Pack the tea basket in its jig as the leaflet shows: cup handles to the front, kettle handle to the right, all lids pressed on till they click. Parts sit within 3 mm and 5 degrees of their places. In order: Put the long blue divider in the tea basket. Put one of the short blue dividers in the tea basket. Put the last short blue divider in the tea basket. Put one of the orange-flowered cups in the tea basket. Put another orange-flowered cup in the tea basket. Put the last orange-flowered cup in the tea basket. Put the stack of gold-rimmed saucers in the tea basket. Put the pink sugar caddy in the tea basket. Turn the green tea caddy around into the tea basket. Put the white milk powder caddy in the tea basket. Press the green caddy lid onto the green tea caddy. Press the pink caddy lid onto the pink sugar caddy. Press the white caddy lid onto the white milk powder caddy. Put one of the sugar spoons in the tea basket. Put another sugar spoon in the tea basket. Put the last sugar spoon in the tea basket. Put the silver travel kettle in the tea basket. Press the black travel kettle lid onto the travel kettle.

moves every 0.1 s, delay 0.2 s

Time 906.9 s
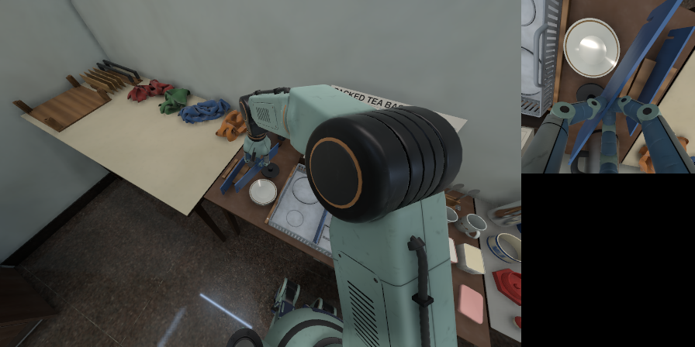C558 R504636346500600500430500571000t500490646i506504645m496504645e531533273 E528558

R549494479499519500500
R549497479499519500500
R550499479499520499500
R550499478499520499500
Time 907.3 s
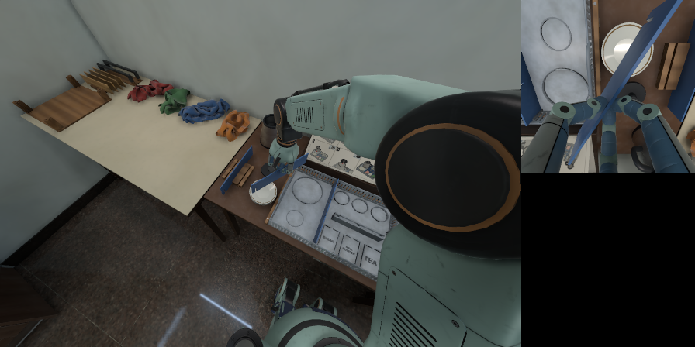C558 R525633336499600501454499589000t500490646i506504645m496504645e542524264 E528558

R549499478500520500500
R550500478500520500500
R549500479499520499500
R550500479499520499500
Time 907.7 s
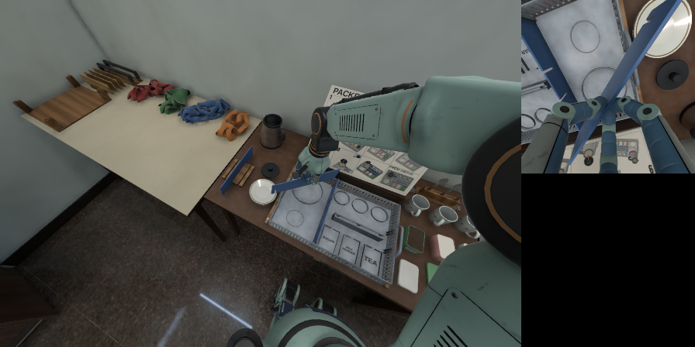C558 R547633326499600501483499599000t500490646i506504645m496504645e551518256 E528558

R550500479500519499500
R551500478500520499500
R549500478500520500500
R549502479500520500500
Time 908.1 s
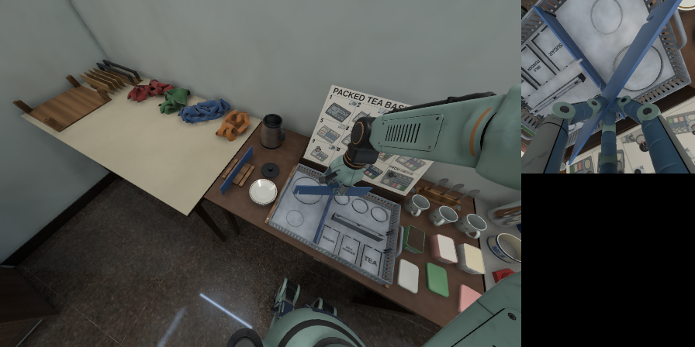C558 R569633317500600501514499599000t500490646i506504645m496504645e558515250 E528558

R548505480499519499500
R545510481499518499500
R536514484500514499500
R521516491500508499500
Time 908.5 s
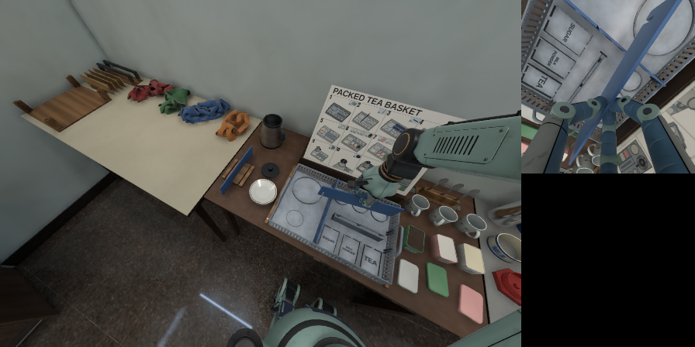C558 R590636307500600501542499591000t500490646i506504645m496504645e564515247 E528558

R508513496
R502507499
hold
hold
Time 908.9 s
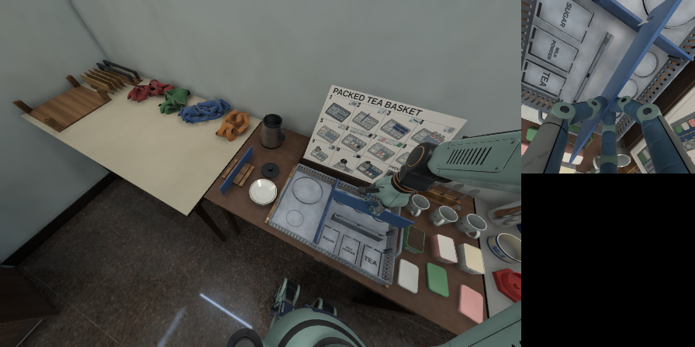C558 R596641305500600501548499588000t500490646i506504645m496504645e567517249 E528558

hold
R500500501500501500500
hold
R498500499499501500500
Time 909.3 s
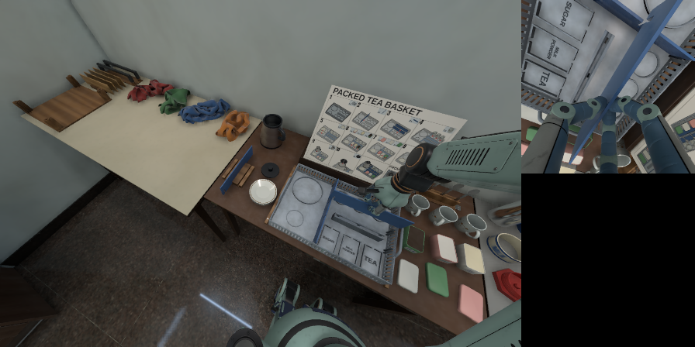C558 R596641305500600501549499587000t500490646i506504645m496504645e567517249 E528558

R498502499499501500500
R499503500
R500504500
R500505499
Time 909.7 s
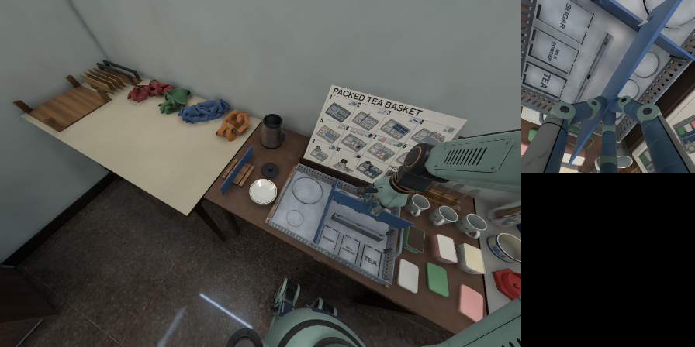C558 R595642305500600500550500587000t500490646i506504645m496504645e567517250 E528558

R500505500
R500505500
R500506500
R500506500
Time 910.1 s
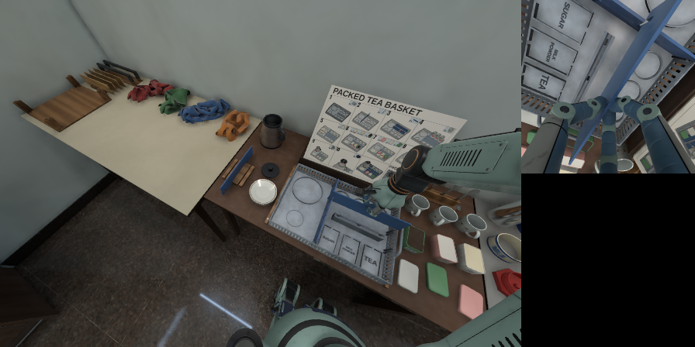C558 R595644305500600500550500587000t500490646i506504645m496504645e568518251 E528558

R500505500
R500505500
R500505500
R500506500
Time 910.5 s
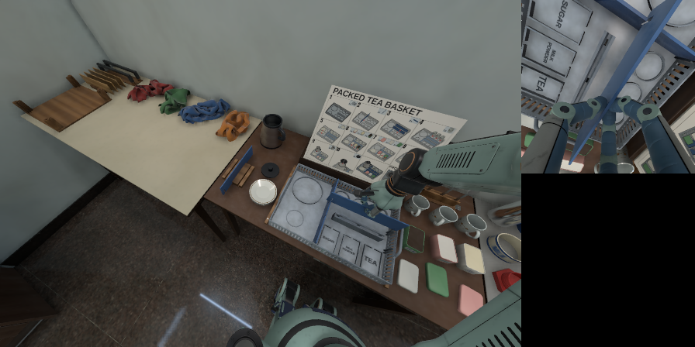C558 R595646304500600500550500587000t500490646i506504645m496504645e568519253 E528558

R500506500
R500505500
R500505500
R500505500
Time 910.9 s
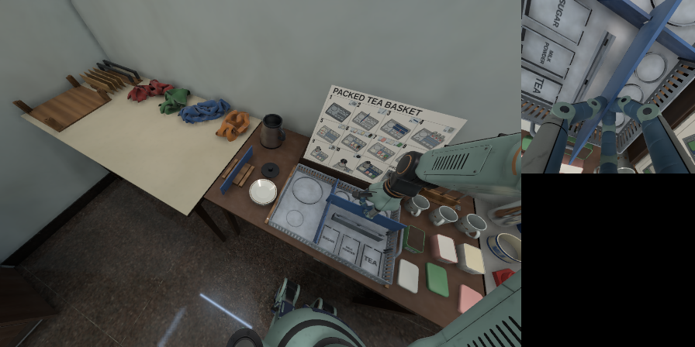C558 R595649304500600500550500587000t500490646i506504645m496504645e569520254 E528558

R500505500
R500506500
R500506500
R500505500
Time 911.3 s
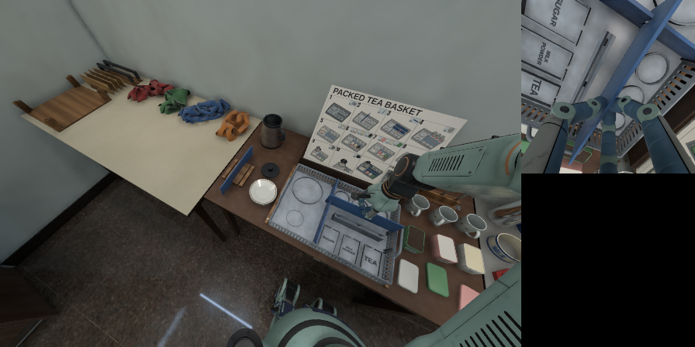C558 R595651304500600500550500587000t500490646i506504645m496504645e570521255 E528558

R500505500
R500506500
R500506500
R500505500
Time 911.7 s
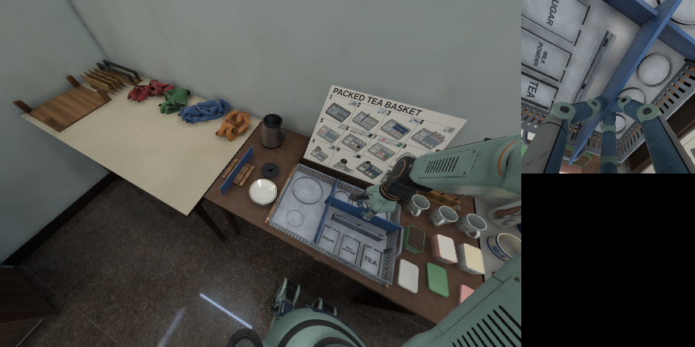C558 R595654305500600500550500587000t500490646i506504645m496504645e570522257 E528558

R500505500
R500506500
R500506500
R500505500
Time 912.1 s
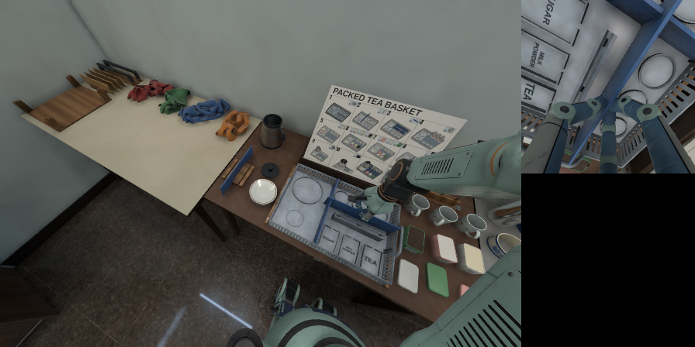C558 R595656304500600500550500587000t500490646i506504645m496504645e571524258 E528558

R500505500
R500505500
R500505500
hold
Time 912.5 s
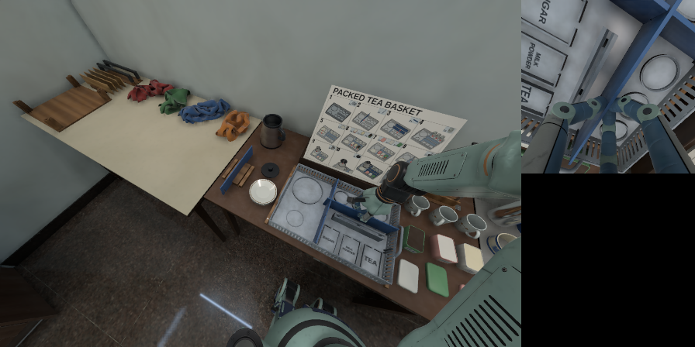C558 R595659304500600500550500587000t500490646i505504645m496504645e572525260 E528558

R500500500
Rt500529479
hold
hold
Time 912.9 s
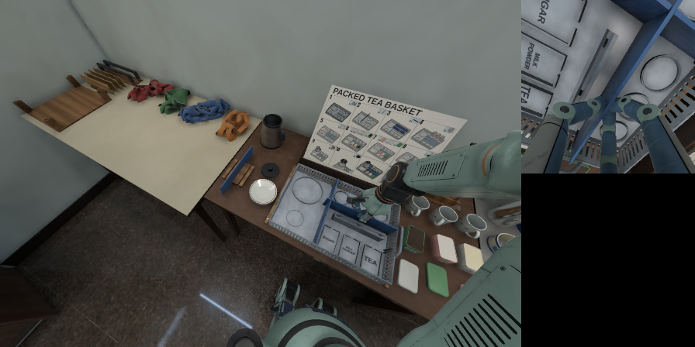C558 R595659304500600500550500587000t500490646i505504645m496504645e572525260 E528558

hold
hold
Rt500528480i468481469m531481468
Rt500514492i483490488m517489487
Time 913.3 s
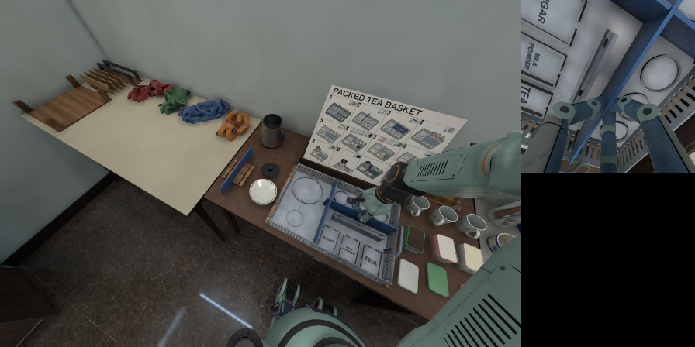C558 R595659304500600500550500587000t500490646i505504645m496504645e572525260 E528558

Rt500499500i500500501m500500501
Rt500498500i502501500m498501500
Rt500496500i503502500m497502500
Rt500494500i506503500m492504500
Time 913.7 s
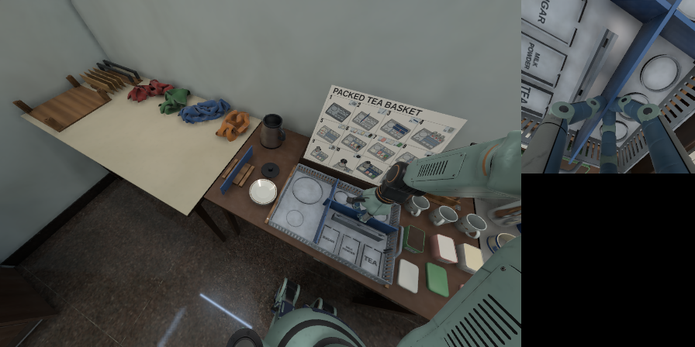C558 R595658304500600500550500587003t500488646i507505646m494505646e572525260 E528558

Rt500493500i506503500m492503500
Rt500496501i506503501
Rt500499501
Rt500501500m498501500
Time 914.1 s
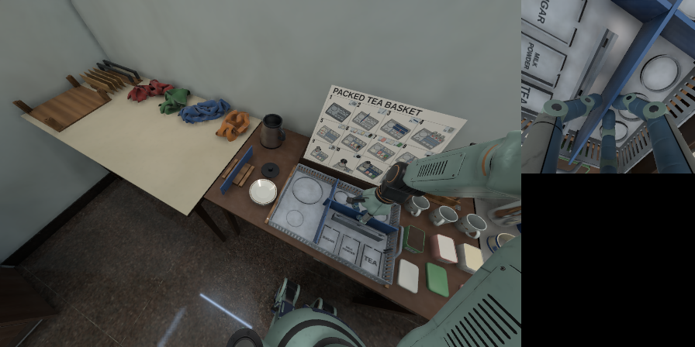C558 R595659304500600500550500587017t500481646i513508646m487508646e572525260 E528558

Rm499501501
Ri501500500
hold
hold
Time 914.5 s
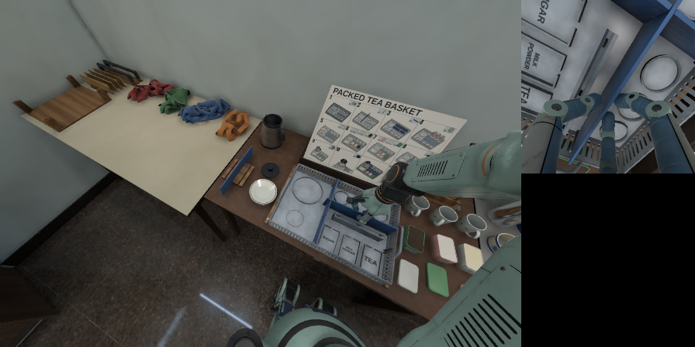C558 R595659304500600500550500587019t500482646i515509646m485509647e572525260 E528558

R500489500t500499500i501501500m499500500
R497478501
R483475507500494500500
R468477514500488500500
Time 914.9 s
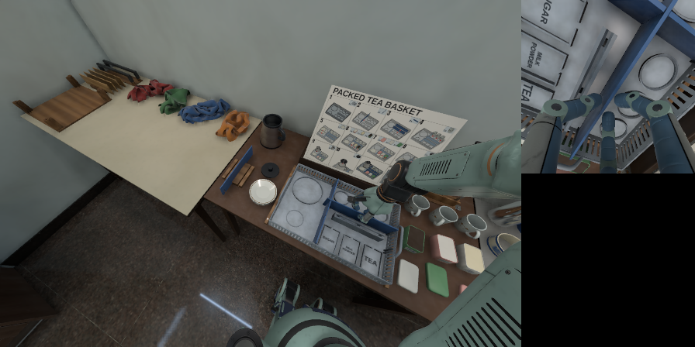C558 R594654305500600500550500587021t500482646i516509646m484509647e570522257 E528558

R458484519500484500500
R453492521500482501500
R450497523500481501500
R449499523500481500500
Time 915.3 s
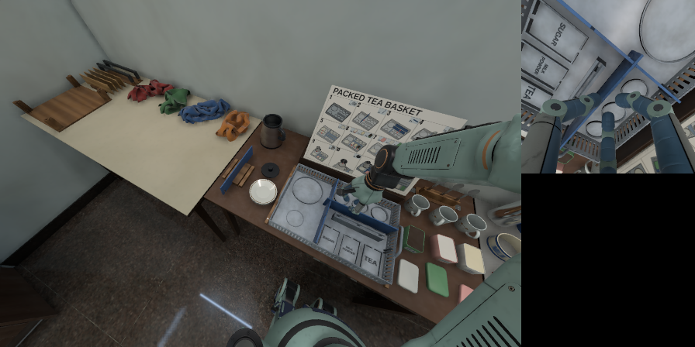C558 R578647312501600500529500596021t500481646i516510646m484509647e562519256 E528558

R450500522500481500500
R451500521500482501500
R451500522500481501500
R450500522500481501500
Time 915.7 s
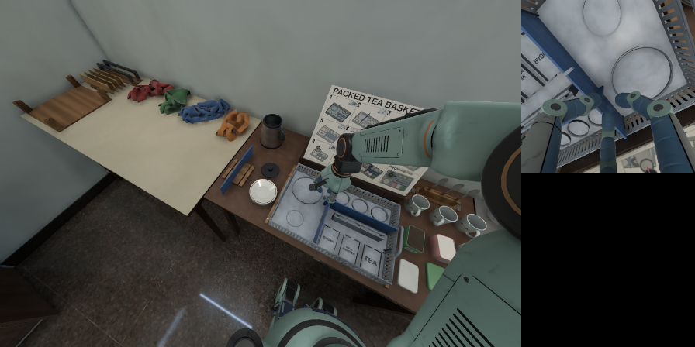C558 R556646322501600500501500600021t500481646i516510646m484509647e554522261 E528558

R450500522500482501500
R450500522500481501500
R451500522501481501500
R451500521501481501500
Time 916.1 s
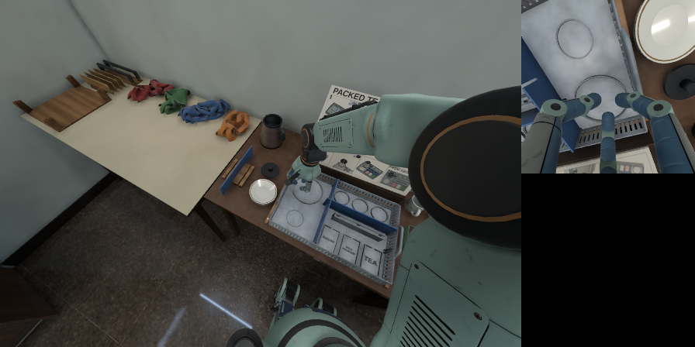C558 R534646332501600499472501596021t500481646i516510646m484509647e544526268 E528558

R450500522500481501500
R449500522500481500500
R451500522501482500500
R450500522501482501500
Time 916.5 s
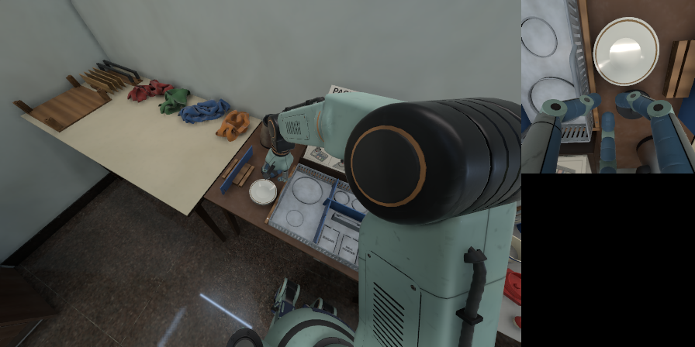C558 R512647342501600499446501584021t500481646i516510646m484509647e534534274 E528558

R451500522500481501500
R451500522500481501500
R452500521501482501500
R457500518501484500500
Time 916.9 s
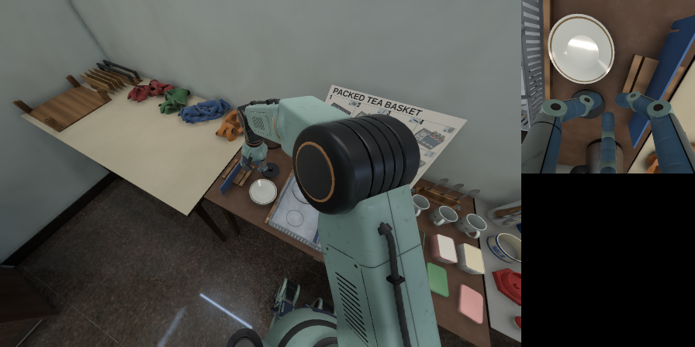C558 R490646352500600499424501565021t500481646i516510646m484509647e522545281 E528558

R467500514501488500500
R478501510500492501500
R489500505500496501500
hold
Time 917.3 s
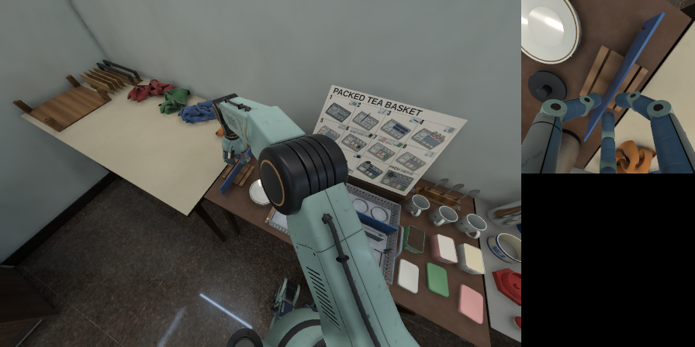C558 R476646359500600499413500549021t500481646i516510646m484509647e513557285 E528558

hold
hold
R501507501
R501515501
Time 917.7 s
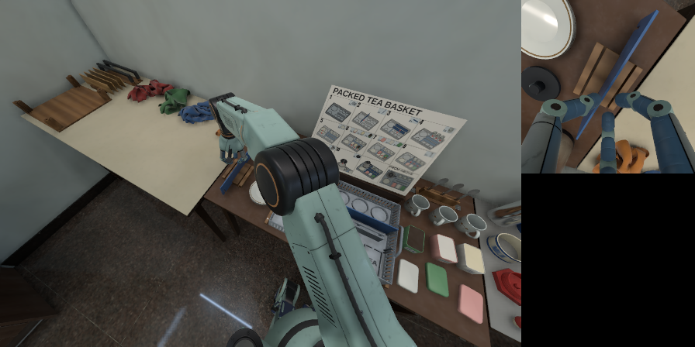C558 R475646359500600500413500549021t500481646i516510646m484509647e512558285 E528558

R501521501
R501522501
R500519500
R500514500
